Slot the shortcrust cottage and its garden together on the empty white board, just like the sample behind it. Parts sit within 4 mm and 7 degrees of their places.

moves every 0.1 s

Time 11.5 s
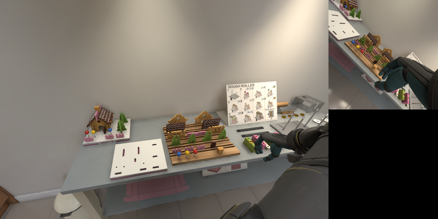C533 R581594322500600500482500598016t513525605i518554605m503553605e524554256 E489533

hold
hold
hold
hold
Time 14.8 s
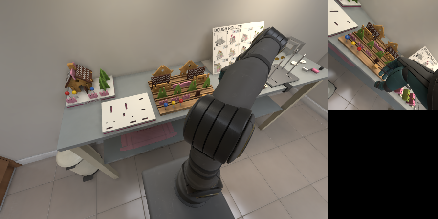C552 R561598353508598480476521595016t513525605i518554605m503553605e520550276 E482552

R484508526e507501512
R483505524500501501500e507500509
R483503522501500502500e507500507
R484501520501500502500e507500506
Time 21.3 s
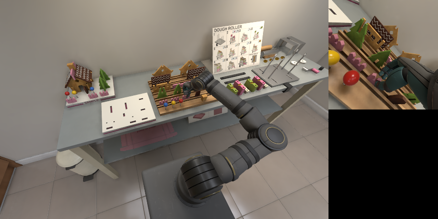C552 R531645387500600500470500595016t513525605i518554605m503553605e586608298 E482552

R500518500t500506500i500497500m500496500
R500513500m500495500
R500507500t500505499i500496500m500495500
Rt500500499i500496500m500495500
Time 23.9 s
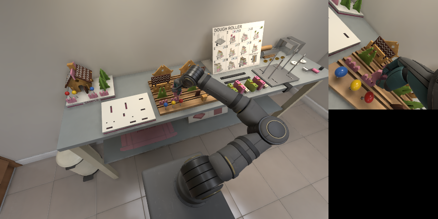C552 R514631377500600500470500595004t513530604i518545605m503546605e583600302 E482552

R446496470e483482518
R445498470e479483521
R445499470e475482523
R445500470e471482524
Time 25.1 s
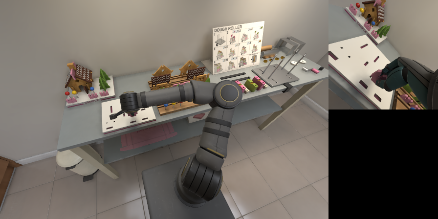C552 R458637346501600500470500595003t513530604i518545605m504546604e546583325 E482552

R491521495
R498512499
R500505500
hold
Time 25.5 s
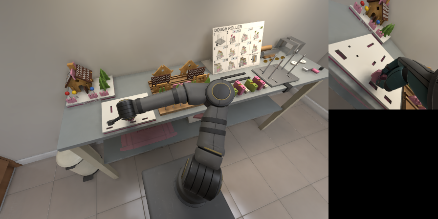C552 R455642345500600500470500595004t513530604i518545605m504546604e543583326 E482552

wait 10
R501500500
hold
hold
hold
R501500500
R502501500501500500500
R503502499
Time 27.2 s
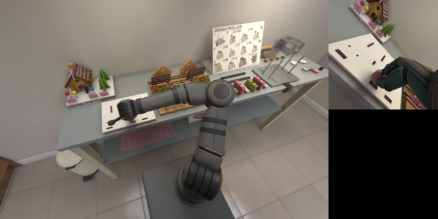C552 R455642344500600500470500595004t513530604i518545605m504546604e544583326 E482552

R503502499502501501500
R502502500
R502502500502501501500
R502502500502500501500
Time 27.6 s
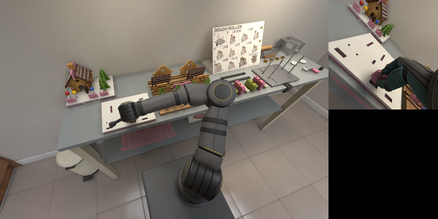C552 R456643344499600502471497596004t513530604i518545605m504546604e544583326 E482552

R502501500502500501500
R502501500502500501500
R503502500502501501500
R503503500
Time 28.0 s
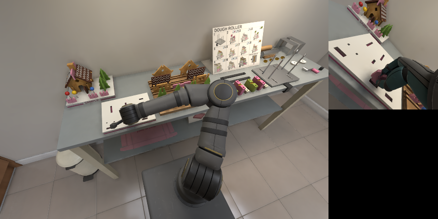C552 R457644344498600505471494595004t513530604i518545605m504546604e545583325 E482552

R502505500
R501505500
R500506500
R500506500
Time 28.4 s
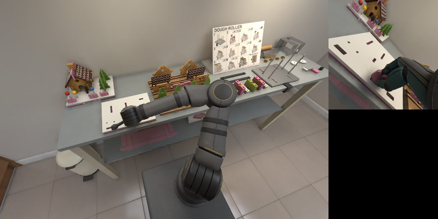C552 R457646344498600506471494596004t513530604i518545605m504546604e545583325 E482552

R501506500
R501506500
R501506500
R500505500
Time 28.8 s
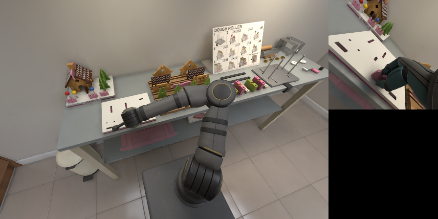C552 R457648344498600506471494596003t513530604i518545605m504546604e544583326 E482552

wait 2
Rt502509497i499495498m500497499
Rt501503499i500498499m500499499
Rt500499500i500501500m500501500
Rt500498500i500501500m500501500
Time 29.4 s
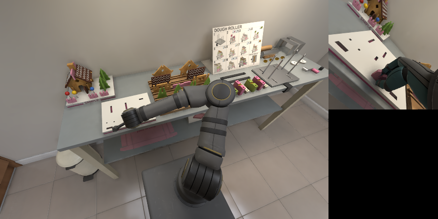C552 R457649344497600506471494596005t513529604i518546605m504547604e544584326 E482552

Rt500498500i500502500m500502500
Rt500497500i500502500m500502500
Rt500496500i500503500m500503500
Rt500495501
Rt500495501
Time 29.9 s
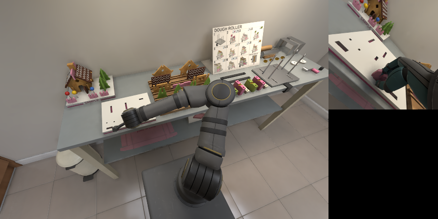C552 R457649344497600506471494596010t513527603i518550605m504551604e544584326 E482552

Rt500494501
R500499501
R500494500
R501485501t500496501
R503472502t500500501i500502500m500502500e509495494
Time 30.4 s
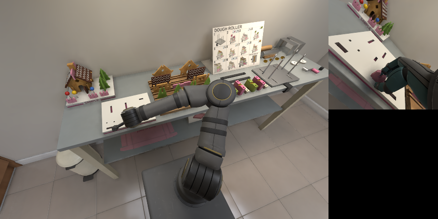C552 R457647344498600506471494596016t512522604i518550605m504551604e544583325 E482552

R508462504t500502500i500503500e515495492
R520462510t500503500m500503501e528499488
R535467518e539503483
R548478525e548511479
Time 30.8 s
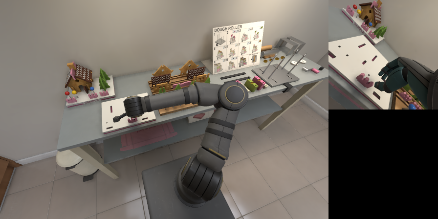C552 R464634347497600506471494596017t513524604i518553605m504554605e553582321 E482552

R554487528499500500500t500501500i500501500
R557495529
R558499530498499499500
R558501530e538523472
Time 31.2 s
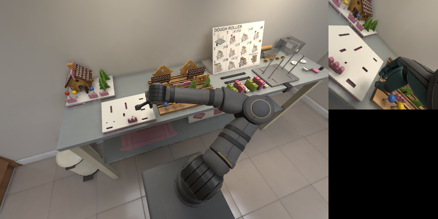C552 R484631357497600504471495596016t513525604i518554605m504554605e571589312 E482552

R558502530e531523473
R558502530499500499500e527522474
R558502530e521520476
R558502530499500498500e517517479
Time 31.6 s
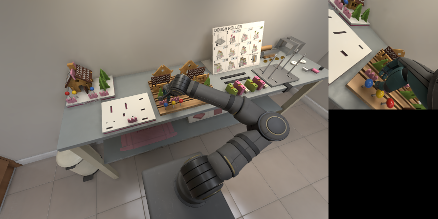C552 R505631368498600503470497595016t513525604i518554605m504554605e582597302 E482552

R558502530499500498500e513517483
R558501530
R558501530499500499500
R558502530499500499500
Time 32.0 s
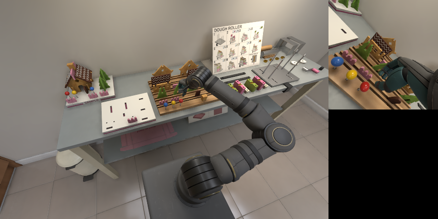C552 R526632379499600501470498595016t513525604i518554605m504554605e586603296 E482552

R556502530499500499500e503511498
R553503528e501511502
R546504524e500510504
R532508516
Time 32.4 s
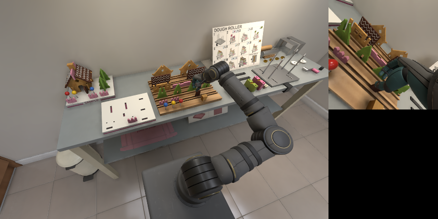C552 R546633389499600500470500595016t513525604i518554605m504554605e587606296 E482552

R517510509500500499500
R506509503
hold
hold
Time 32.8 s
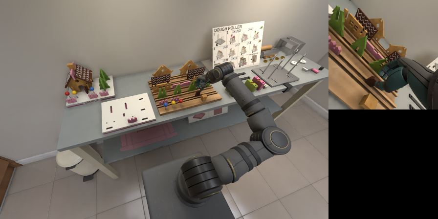C552 R550636391500600500470500595016t513525604i518554605m504554605e587608296 E482552

hold
hold
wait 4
R499504502
R498509502
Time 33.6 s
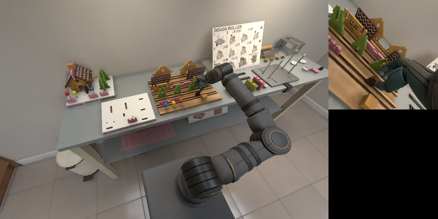C552 R550637391500600500470500595016t513525604i518554605m504554605e587608296 E482552

R498517502
R498522501t500503500i500499500m500497500
R499521501t500505500i500496500m500495500e501510499
R500516500m500495500e501510499
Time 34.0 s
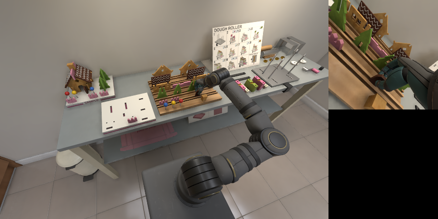C552 R550644392500600500470500595011t513528604i518552605m504551606e587610296 E482552

R500508500t500505500i500496500m500494500
R500503500t500504500i500496500m500494500
Rt500499500m500499500
Ri500496500
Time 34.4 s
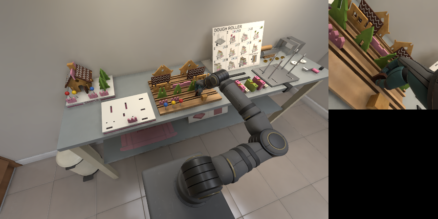C552 R550645392500600500470500595006t513529605i518548605m504547606e588612295 E482552

Rt500500499i500496500
Rt500502499i500499500m500498499
Rt501508498i500498499m500497499
Rt501513496i499495497m500495498
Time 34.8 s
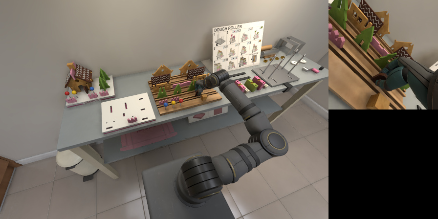C552 R550645392500600500470500595005t513530604i518547605m503547605e587612295 E482552

Rt501515495i499493497m500495498
Ri499492497
hold
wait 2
R500493500
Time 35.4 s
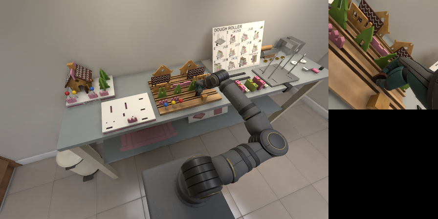C552 R550645392500600500470500595003t513531604i517547605m503547605e587612295 E482552

R499484500
R493472498500499500500
R485464496500496500500
R471464491500491500500e495487508
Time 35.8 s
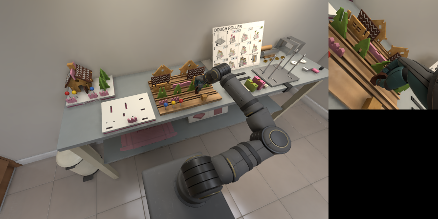C552 R548637391500600500468500595003t513531604i517547605m503547605e587608296 E482552

R458470487500486500500e494492511
R452481484500481500500e494497512
R452489484499479500500e494499512
R454496484499478500500e493502514
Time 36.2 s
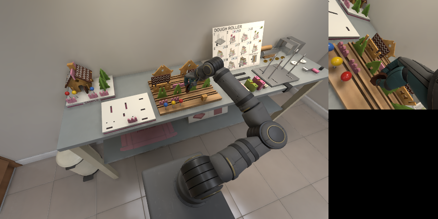C552 R530628385501600500446500584003t513531604i517547605m503547605e585606300 E482552

R454499485500478500500e492505516
R455502485500478500500
R455503485500478501500
R455503485500478501500
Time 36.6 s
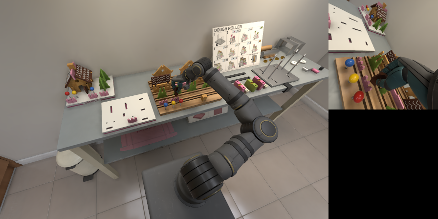C552 R515629380501600500427500569003t513531604i517547605m503547605e582607306 E482552

R454503485500478501500e486507521
R454503485500478500500e483505523
R454504485499478500500e481507524
R455504485499478500500t500512496m501494497
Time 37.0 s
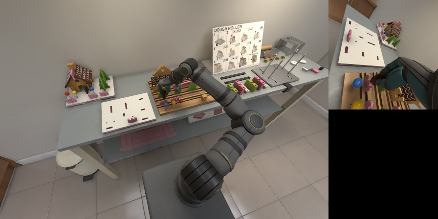C552 R497630374500600500410500543003t513531604i517547605m503547605e576609314 E482552

R455504485500478500500
R455503485500478500500
R455503485500478500500e474503522
R455503485500478501500e470505523
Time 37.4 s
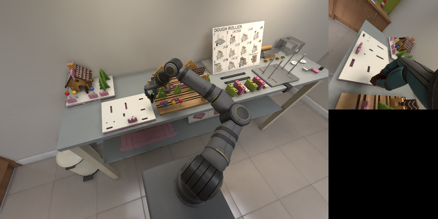C552 R480632368501600500401501516003t513531604i517547605m504546605e567609322 E482552

R455504485500479501500e468506522
R455504485500479501500
R454504484500478500500
R451504483500479500500
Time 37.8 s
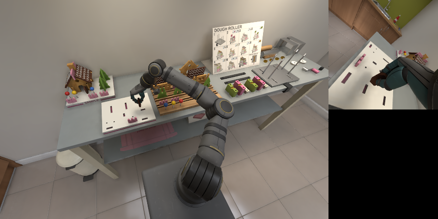C552 R463633363500600500401500488003t513531604i517547605m504546605e555611330 E482552

R448504482500480500500e453500517
R449505483500485500500e455500513
R455507484500490501500e463502509
R469509489e476503505
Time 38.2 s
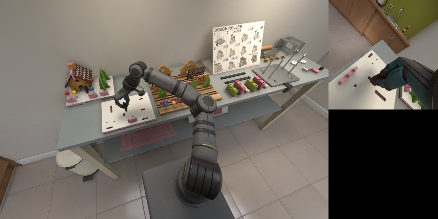C552 R446635356500600500404500471003t513531604i517547605m504546605e539610335 E482552

R484511494500498501500
R495509498
hold
hold
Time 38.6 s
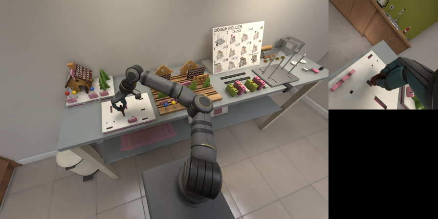C552 R443638355500600500405500470003t513531604i517547605m504546605e536612336 E482552

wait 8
R500500501
R500501500500500501500
R500502500500500502500
hold
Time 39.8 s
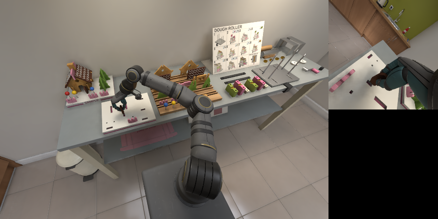C552 R443639355499600500405499470003t513531604i517547605m504546605e537612336 E482552

R501502500500500502500
R500503500
R500505500500499502500
R500505500
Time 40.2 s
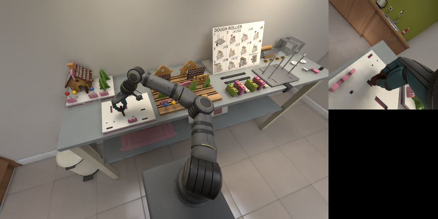C552 R443640355497600500405497470003t513531604i517547605m504546605e537613335 E482552

R501506500
R501506500
R500506500
R500506500
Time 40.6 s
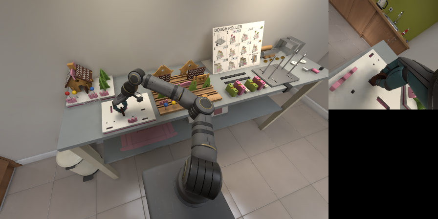C552 R443642355496600500405496469003t513531604i517547605m504546605e538615335 E482552

R500506500
R501506500
R501506500t502512496
R501506500
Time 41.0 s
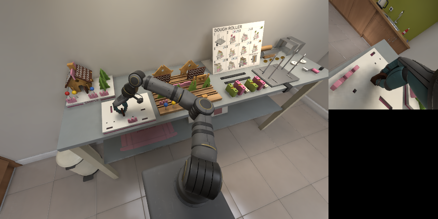C552 R443645355496600500405496469003t513531604i517547605m504546605e538616335 E482552

R500505500
hold
hold
R500500500
hold
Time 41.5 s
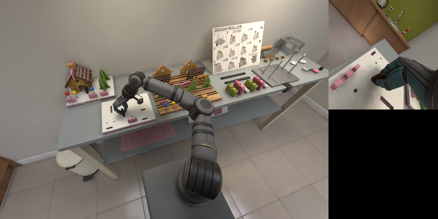C552 R443645355496600500405496469003t513530604i517546605m504546605e538616335 E482552

hold
hold
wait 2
Rt500507498i500495498m500497499
Rt500501500i500499500m500499500
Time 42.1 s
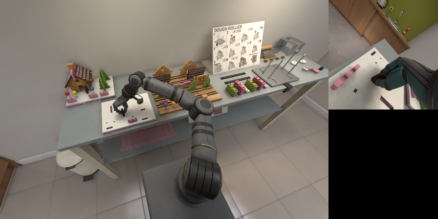C552 R443645355496600500405496469003t513530604i517546605m504546605e538616335 E482552

Rt500499500i500501500m500501500
Rt500499500i500502500m500502500
R501500501t500498500i500502500m500502500
Rt500498500i500503500m500503500
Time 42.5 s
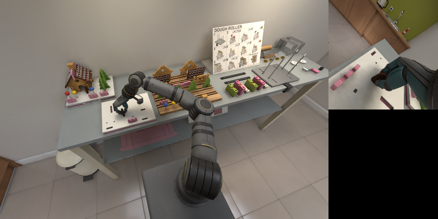C552 R443646355496600500405496469008t513528605i518548605m504548605e538616335 E482552

Rt500496500i500505500m500506500
Rt500497500
hold
Ri500502500
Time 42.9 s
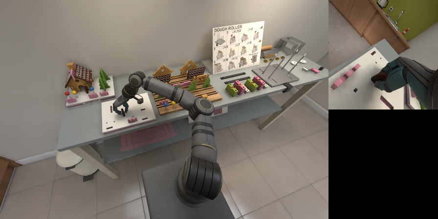C552 R443646355496600500405496469016t513525605i518553605m504554605e539616335 E482552

R500497500
R500490500
R501479500500501500500
R503465500501503500500
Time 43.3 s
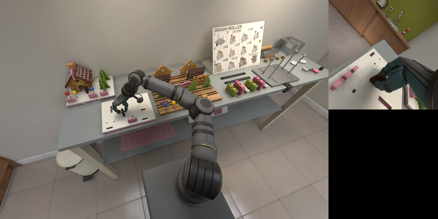C552 R443642355496600500405496469017t513525605i518554605m504554605e538614335 E482552

R508458501500506500500
R516461502500513499500e516481495
R523471504499518499500t500496500i500504500m499504500
R526481504500521500500t500494500i500505500m499506500
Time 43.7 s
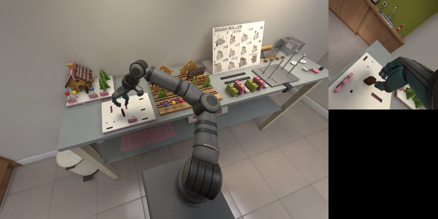C552 R448629356497600501402497483018t513524605i518555605m504555605e543607334 E482552

R526489504499522500500t500496500i500503500m500504500
R527493504499523500500t500495500i500504500m500505500
R527496504499523499500m500503500e529491486
R527498504500523499500i500503500
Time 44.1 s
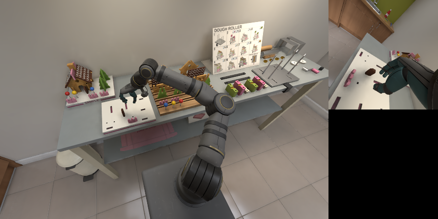C552 R457626358497600501401497512030t513518605i518560605m503561605e554603329 E482552

R527500504500522499500
R527501504500522500500
R527502504499522500500
R526503504499522500500e521491482
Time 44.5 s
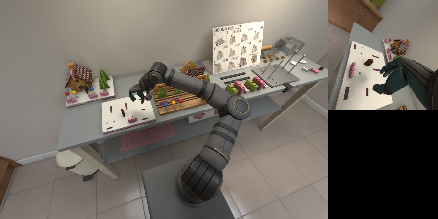C552 R467626359498600501408498539032t513517605i518562605m503562605e564599323 E482552

R526503505499522499500e519491482
R526503505500523499500e517490482
R527503505500523499500
R527504504499523499500
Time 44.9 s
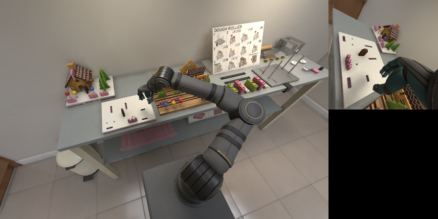C552 R477627361499600501423498564032t513517605i518562605m503562605e570595316 E482552

R527504504499522499500
R526504504499522499500
R526504504500522499500
R527504505500523500500e508491484
